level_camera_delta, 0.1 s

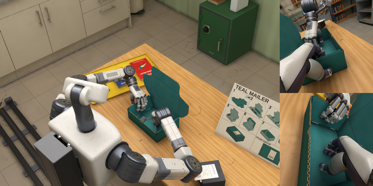R 1 1483 1321, 0 100 0, -20 0 98, 30, tips 15 25 124, 21 70 125, 4 69 125, -12 70 121, -27 72 109. L -113 1455 1437, -6 91 -42, -62 29 73, 23, tips 16 -31 123, 21 -68 125, 4 -71 125, -12 -74 122, -28 -69 109. Base. Camera 1500, -4 68 73, 100 6 0

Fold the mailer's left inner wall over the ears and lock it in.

R501501501499500500502t501498501i500500500m500500500r500500500 L501502501500500500484t500491498i499511498m500504500r500502500l500502500 B500500500
